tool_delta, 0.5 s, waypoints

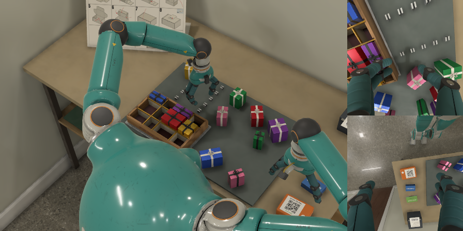R 259 1340 844, 0 100 0, -72 0 70, 126, tips 0 -75 146, 12 74 147, -12 74 147. L 10 1516 1341, 0 100 -2, 88 1 48, 54, tips 0 36 145, 12 -35 147, -12 -35 147. Base. Camera 1620, -5 77 64, 100 6 0

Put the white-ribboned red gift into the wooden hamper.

R500500500500500500500i500500500m500500500 L364649510499502558501t500500500i500500500m500500500 B500500500
